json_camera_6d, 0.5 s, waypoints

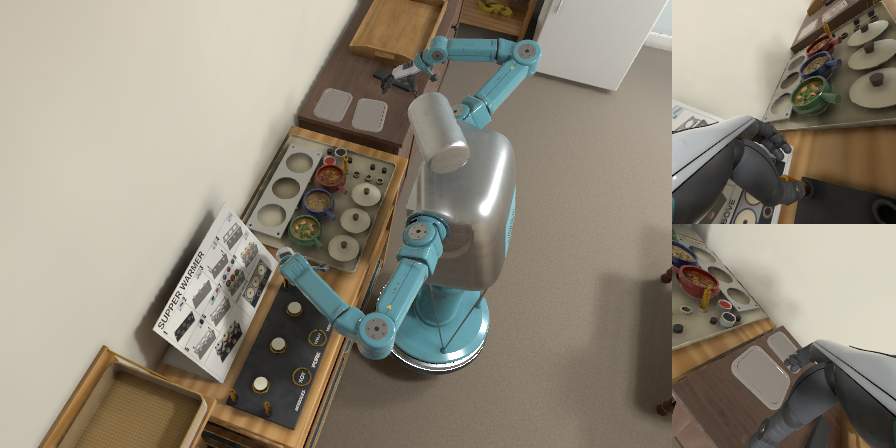R 232 -478 2038, -3 57 82, -98 -16 8, 96, tips 15 -12 123, 21 106 124, 4 106 125. L -142 145 1702, -3 56 82, 42 76 -50, 43, tips 15 -18 124, 24 -76 125, 7 -76 125. Base. Camera 1579, 3 -56 -82
{"right": {"position": [0.232, -0.478, 2.038], "rotation": [-0.174, 0.809, -0.562, -0.984, -0.159, 0.076], "gripper": 0.096, "thumb": [0.015, -0.012, 0.123], "index": [0.021, 0.106, 0.124], "middle": [0.004, 0.106, 0.125]}, "left": {"position": [-0.142, 0.145, 1.702], "rotation": [0.907, -0.332, 0.260, 0.421, 0.756, -0.502], "gripper": 0.043, "thumb": [0.015, -0.018, 0.124], "index": [0.024, -0.076, 0.125], "middle": [0.007, -0.076, 0.125]}, "base": [0.000, 0.000, 0.000]}

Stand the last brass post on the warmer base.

{"right": {"position": [0.232, -0.478, 2.038], "rotation": [-0.174, 0.809, -0.562, -0.984, -0.159, 0.076], "gripper": 0.096, "thumb": [0.015, -0.012, 0.123], "index": [0.021, 0.106, 0.124], "middle": [0.004, 0.106, 0.125]}, "left": {"position": [-0.043, -0.009, 1.782], "rotation": [0.945, -0.256, 0.205, 0.327, 0.783, -0.529], "gripper": 0.043, "thumb": [0.015, -0.017, 0.124], "index": [0.024, -0.076, 0.125], "middle": [0.007, -0.076, 0.125]}, "base": [0.000, 0.000, 0.000]}
